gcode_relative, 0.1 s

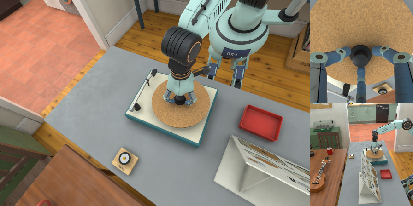R 514 -248 121, 0 0 -100, 100 8 0, 47, tips 0 -31 146, 28 16 147, -28 16 147. Base. Camera 797 -198 625, -42 -25 -87, -26 95 -15

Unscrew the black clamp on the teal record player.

G91 G1 X-0.8 Y-0.5 Z0.0 A0.0 B0.0 C-11.9 S47.1
